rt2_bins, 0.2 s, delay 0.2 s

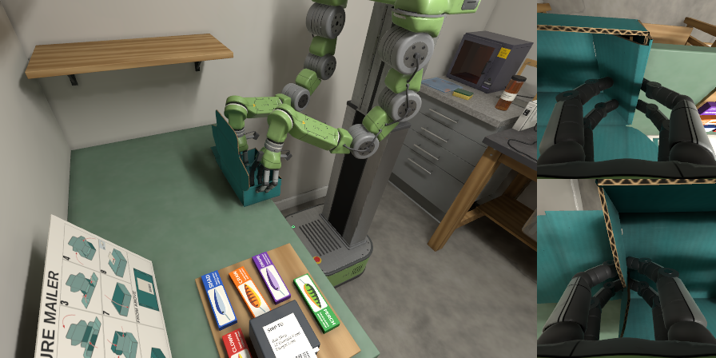R 496 -86 839, 0 -1 -100, -3 100 -1, 0, tips 18 -7 145, 18 5 144, -18 5 145, -18 -7 145. L 492 115 885, 32 6 -95, -5 100 4, 31, tips 18 21 145, 18 -26 146, -18 -19 145, -18 20 145. Base. Camera 831 803 1550, -37 -68 -64, -89 44 4

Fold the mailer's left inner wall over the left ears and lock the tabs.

0 128 128 128 128 128 128 254 128 128 128 128 128 128 128 128 128 128 128 128 128 128 121 138 138 127 189 128 127 129 128 129 128 128 128 128 128 128 128 128 128 128
